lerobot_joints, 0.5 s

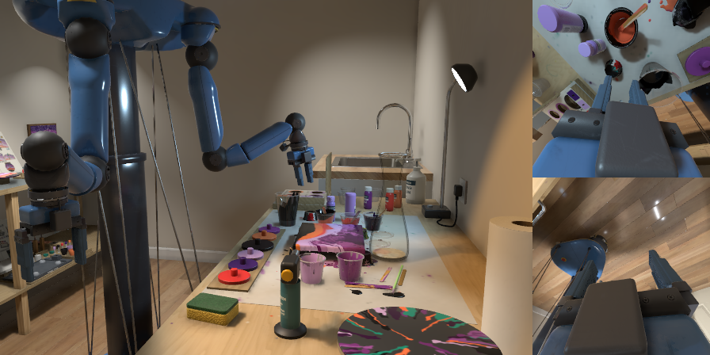R joints 45 9 104 0 -113 -45, 363 -499 132, 0 0 -100, 1 -100 0, 94. L joints 42 0 120 -3 -109 -68, 350 475 164, 11 16 -98, -40 -90 -19, 34. Torso joints 757. Base. Camera 1161 -898 426, -58 80 -15, 81 59 -1
{"right_j1.pos": 45.1, "right_j2.pos": 8.9, "right_j3.pos": 103.7, "right_j4.pos": 0.2, "right_j5.pos": -112.6, "right_j6.pos": -45.3, "right_grip.pos": 100, "left_j1.pos": 42.4, "left_j2.pos": 0.3, "left_j3.pos": 119.6, "left_j4.pos": -2.5, "left_j5.pos": -109.1, "left_j6.pos": -67.9, "left_grip.pos": 36, "t1.pos": 756.8, "forward.pos": 0.0, "left.pos": 0.0, "turn_left.pos": 0.0}

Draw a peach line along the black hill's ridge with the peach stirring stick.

{"right_j1.pos": 45.1, "right_j2.pos": 8.9, "right_j3.pos": 103.7, "right_j4.pos": 0.2, "right_j5.pos": -112.5, "right_j6.pos": -45.4, "right_grip.pos": 100, "left_j1.pos": 25.5, "left_j2.pos": 6.4, "left_j3.pos": 110.5, "left_j4.pos": -10.8, "left_j5.pos": -110.7, "left_j6.pos": -88.6, "left_grip.pos": 36, "t1.pos": 756.8, "forward.pos": 0.0, "left.pos": 0.0, "turn_left.pos": 0.0}
